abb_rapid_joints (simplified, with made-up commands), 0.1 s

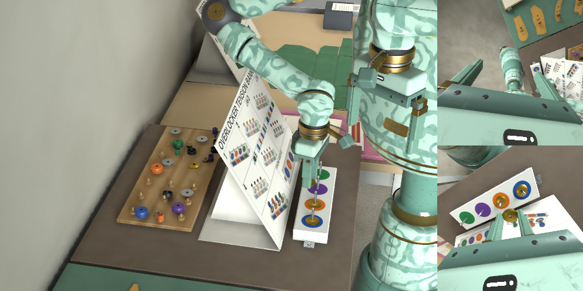R joints 62 43 -124 129 59 -81 14, 189 -181 119, 1 0 -100, 92 40 0, 31. L joints 115 36 -103 111 -103 102 -139, 389 134 466, 0 0 -100, 0 -100 0, 110. Torso joints 546. Base. Camera 1264 729 1080, -56 -64 -53, -75 66 -1
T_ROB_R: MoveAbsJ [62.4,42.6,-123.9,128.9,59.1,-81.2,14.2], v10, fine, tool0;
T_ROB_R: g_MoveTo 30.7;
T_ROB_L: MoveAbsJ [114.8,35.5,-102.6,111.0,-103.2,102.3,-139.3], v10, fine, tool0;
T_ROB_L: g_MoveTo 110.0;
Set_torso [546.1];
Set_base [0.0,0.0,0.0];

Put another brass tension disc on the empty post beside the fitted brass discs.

T_ROB_R: MoveAbsJ [53.6,48.1,-125.6,131.7,47.8,-82.5,16.3], v400, fine, tool0;
T_ROB_R: g_MoveTo 22.1;
T_ROB_L: MoveAbsJ [114.8,35.5,-102.6,111.1,-103.3,102.3,-139.2], v10, fine, tool0;
Set_base [0.1,-0.2,0.0];
